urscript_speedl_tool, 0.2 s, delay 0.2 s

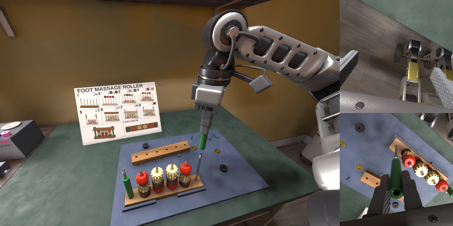R 96 198 265, 0 100 0, -45 0 -89, 17. L -366 198 -6, 0 100 0, 88 0 48, 110. Base. Camera 1214, 0 51 86, 100 0 0

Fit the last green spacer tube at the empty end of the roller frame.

speedl(in_tool([-0.002, 0.000, 0.120, 0.00, 0.00, 0.00]), a=5) # right
rq_move(229) # right
speedl(in_tool([0.000, 0.000, 0.000, 0.00, 0.00, 0.00]), a=5) # left
rq_move(0) # left
set_base([0.000, 0.000, 0.00])
